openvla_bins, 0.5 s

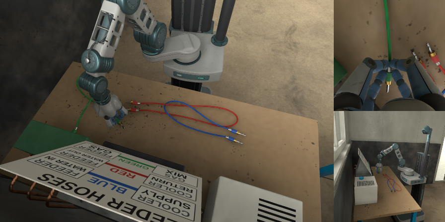R -236 29 878, 4 47 88, 100 -4 -2, 13, tips 0 -12 158, 14 0 158, 0 20 156, -21 0 156. Base. Camera 830, -4 -47 -88

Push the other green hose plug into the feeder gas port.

158 142 96 132 169 205 0 128 128 128 128 128 128 128 128 128 128 128 128 128 128 128
